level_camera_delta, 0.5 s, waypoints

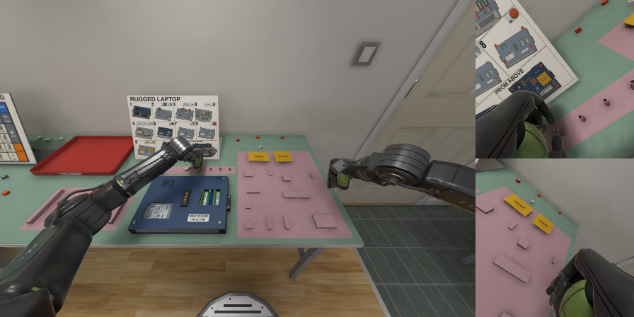R 303 412 325, -1 100 -1, 1 1 100, 0, tips 21 44 80, 17 46 124, 6 43 75, -10 41 66, -23 39 59. L -174 526 517, 0 100 -1, 0 -1 -100, 8, tips 18 -30 106, 18 -64 108, 6 -43 74, -9 -40 66, -22 -39 59. Base. Head 0 42. Camera 1320, 0 67 74, 100 0 0

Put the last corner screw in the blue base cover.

R500500500t500500501i500502501m500500500r500499501l500500501 L500501500500500500492t500495500i500507500m500500500r500500500l500500500 B500500500
